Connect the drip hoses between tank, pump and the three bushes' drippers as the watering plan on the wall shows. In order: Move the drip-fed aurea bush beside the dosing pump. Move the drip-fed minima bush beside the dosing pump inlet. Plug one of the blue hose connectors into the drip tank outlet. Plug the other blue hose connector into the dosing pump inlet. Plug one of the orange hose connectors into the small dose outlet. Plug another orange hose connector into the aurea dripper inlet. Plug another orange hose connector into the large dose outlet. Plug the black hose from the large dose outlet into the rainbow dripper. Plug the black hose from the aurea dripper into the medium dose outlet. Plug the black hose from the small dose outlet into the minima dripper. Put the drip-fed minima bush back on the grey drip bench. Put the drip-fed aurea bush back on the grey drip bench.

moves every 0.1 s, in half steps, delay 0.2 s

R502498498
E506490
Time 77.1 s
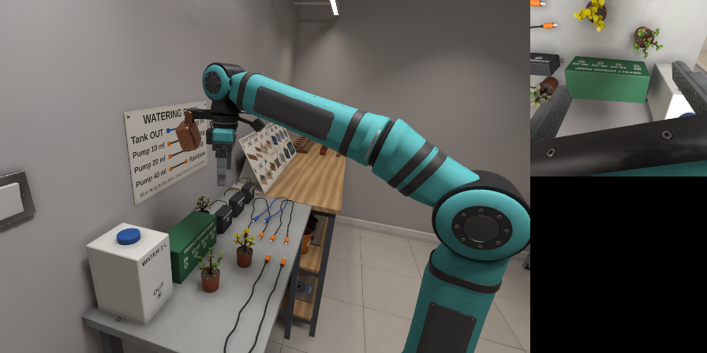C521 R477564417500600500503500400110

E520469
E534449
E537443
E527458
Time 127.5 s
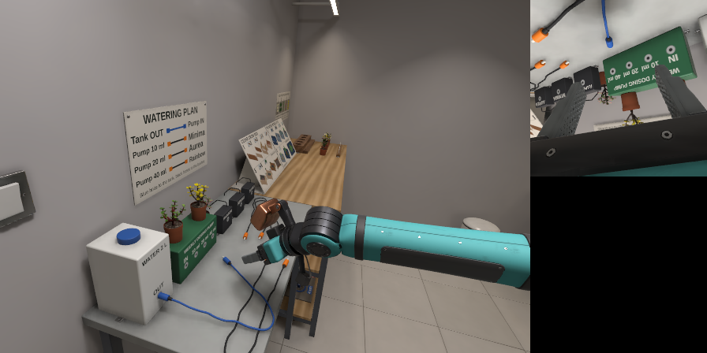C521 R501611400443564551433500426076

hold
hold
R499500501
hold
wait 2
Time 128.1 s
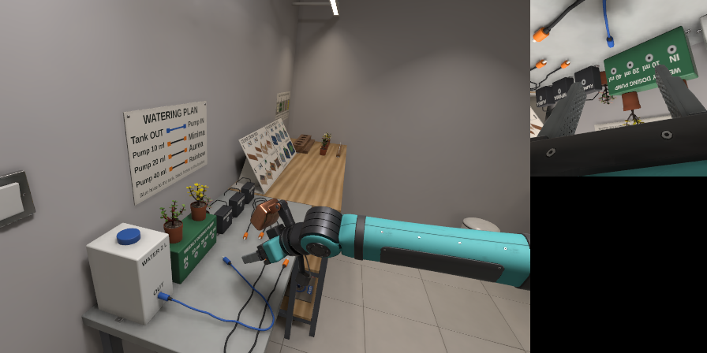C521 R501610400444564552432500426076

R487510518500500500460
R472524537500500500460
R451544562500500500460
R436556575500500500481
R427562586
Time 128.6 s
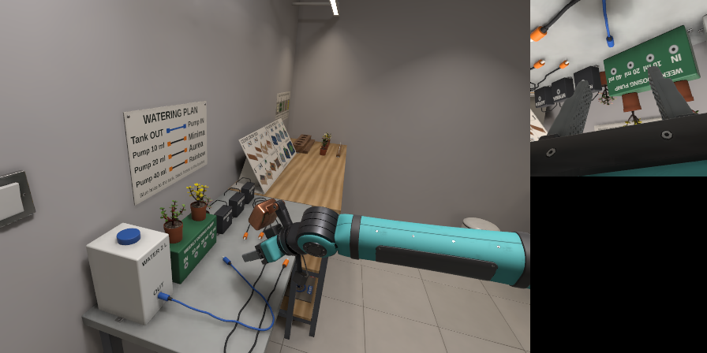C521 R500611402443564552432500426062

R425564590500502500500
R431560585
R439556575
R455552555
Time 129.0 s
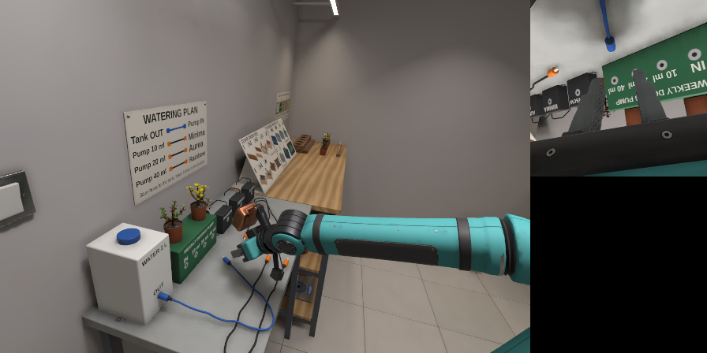C521 R486623417444565552432500426032

R472550537
R488550519
R496546507
R500532500
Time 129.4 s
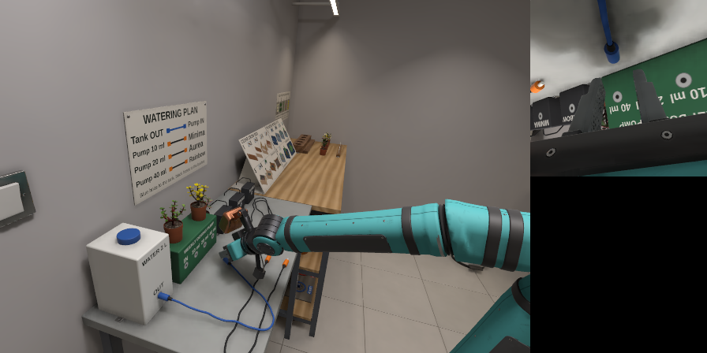C521 R477633428444565552432500427032

hold
hold
hold
hold
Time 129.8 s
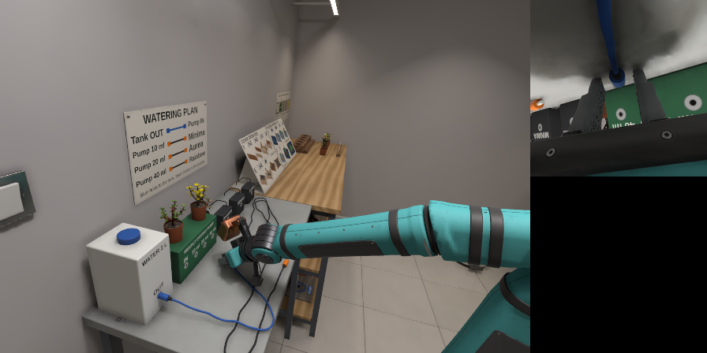C521 R476640429444564552432500427032

hold
hold
R501496499
hold
hold
hold
R503498500500500500468
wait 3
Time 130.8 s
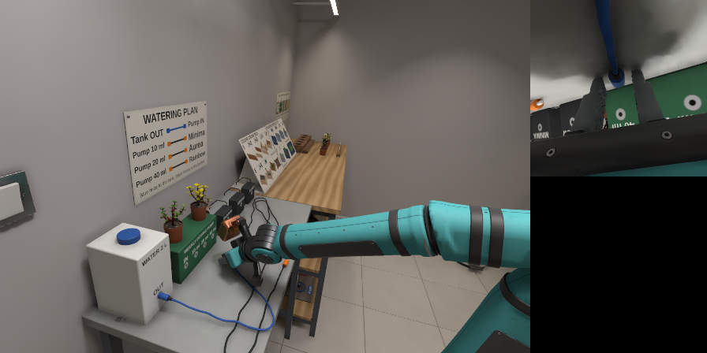C521 R476640429444564552432500427018

R504496496
R522492480
R540480460
R534448454501492501500
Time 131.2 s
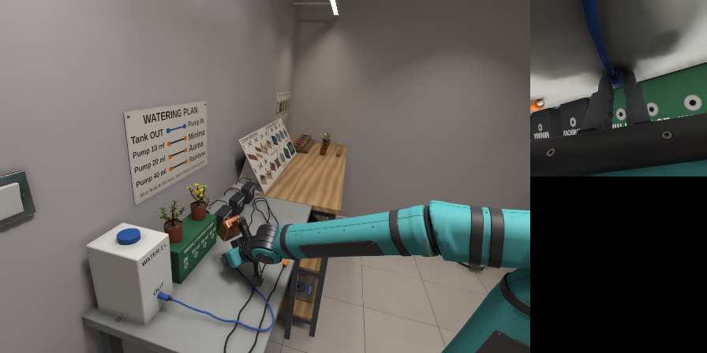C521 R476640429444564552432500427013

R514418457500482500500
R477422445500466500500
R444454422499452498500
R421486414498448501500
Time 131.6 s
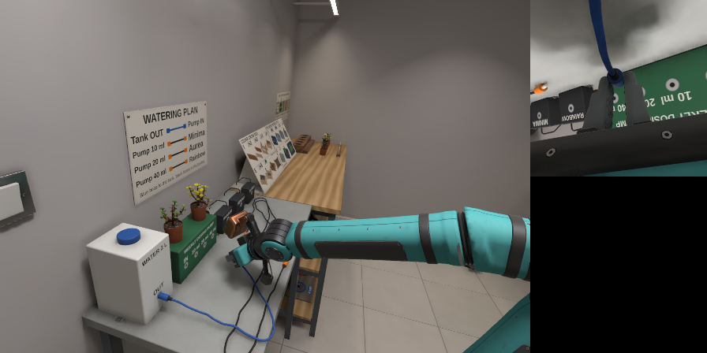C521 R481630421441564549437500423013

R415506421499452503500
R421514447499462503500
R431518474499472503500
R448516494499482503500
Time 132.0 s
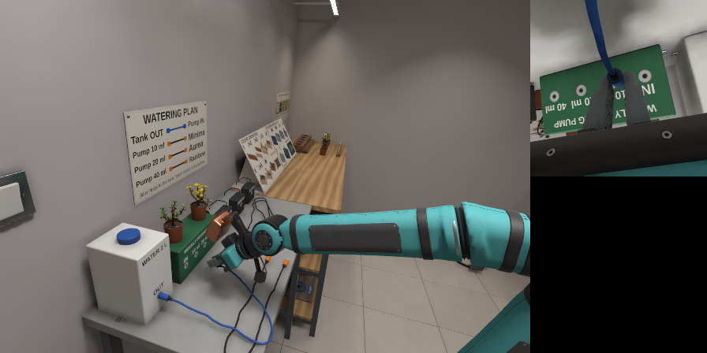C521 R468628408429564530462501408013

R471510501
hold
hold
R502498499
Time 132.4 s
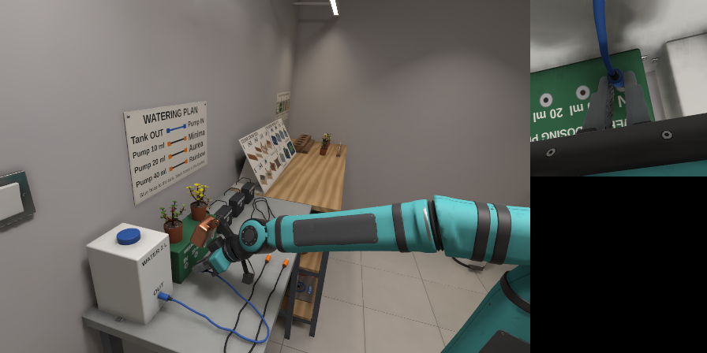C521 R459630406426564522471500404013

hold
R512502497
R529508491
R538518489499500498500
R533530490
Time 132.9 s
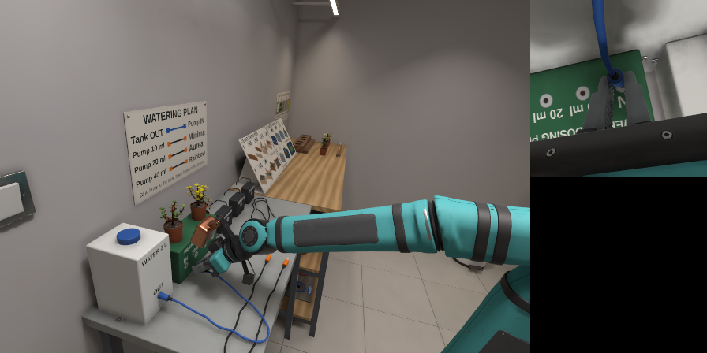C521 R460631406426564522471500404013

R519538494
R508540498
R504532499500500500515
hold
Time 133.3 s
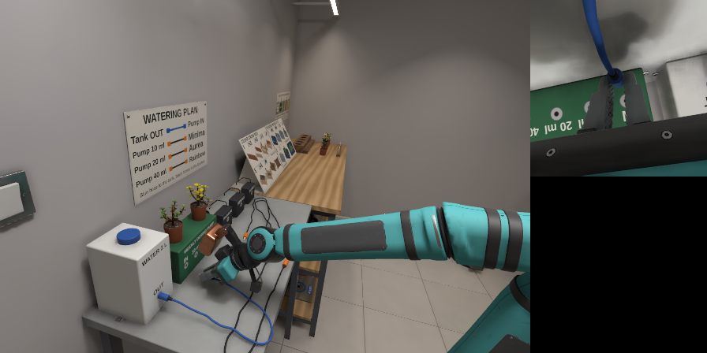C521 R465636404426564522471500404013

hold
hold
hold
hold
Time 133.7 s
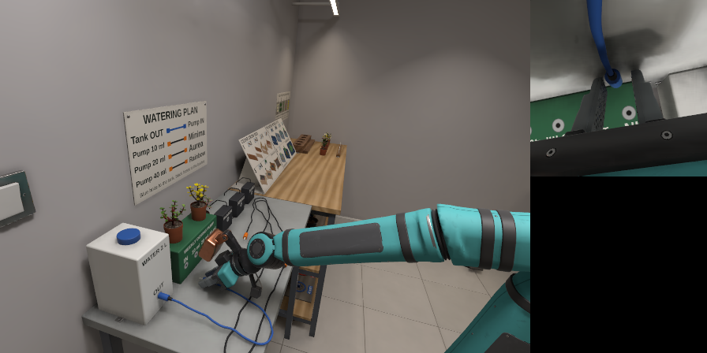C521 R465640404426564522471500404028

R502498499
R504498501
R509498503
R512498505500500500472
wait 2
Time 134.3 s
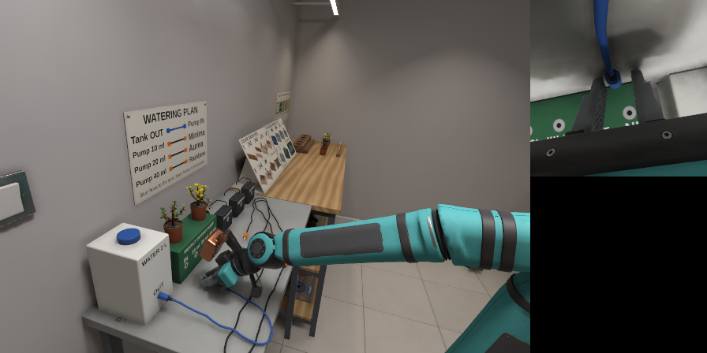C521 R465640404426564522471500404028

hold
R500484500
R502456499
R498440499
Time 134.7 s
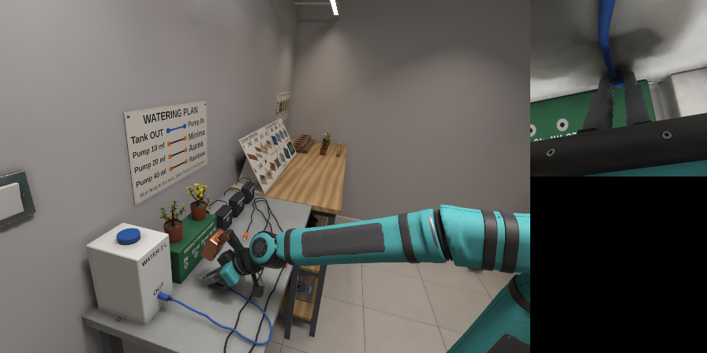C521 R466640405427564522471500404013

R493446496
R477466501
R462486505501500502500
R461496510
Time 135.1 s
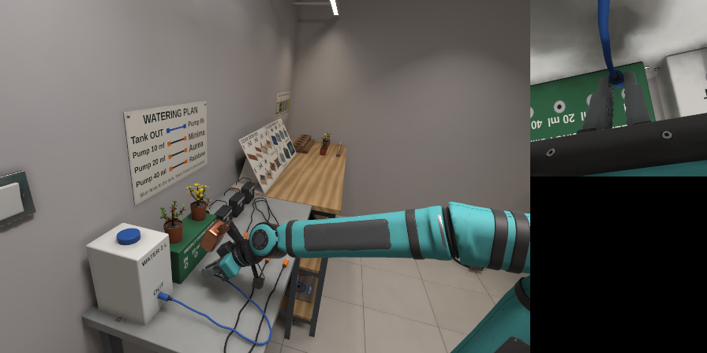C521 R466632405427564522471500404013

R475500506
hold
R500496500501500502500
hold
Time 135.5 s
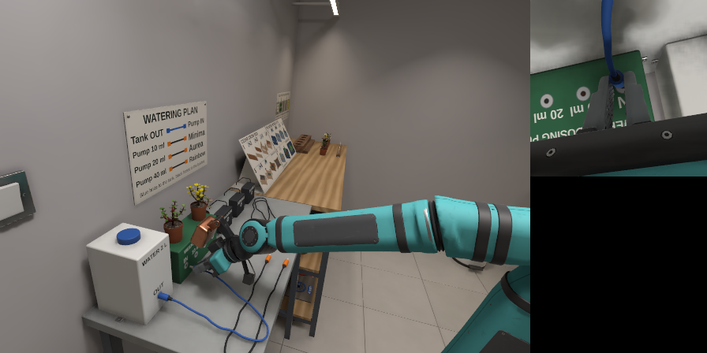C521 R459631406426564522471500404013

hold
hold
R498498501501498502500
R492496502501496504500
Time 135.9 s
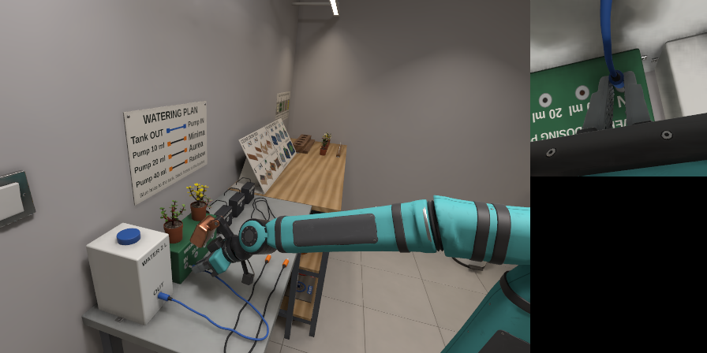C521 R459631406426563522471500404013

R488498503
R487498504
R487498504
R487496504
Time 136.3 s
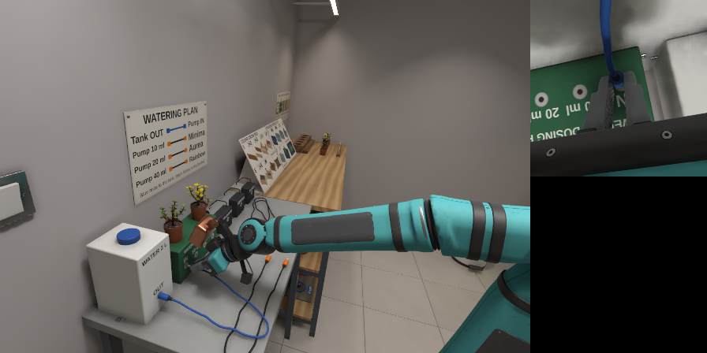C521 R457631406425562521473500404013

R487496504
R485496504
R483498505
R481498505
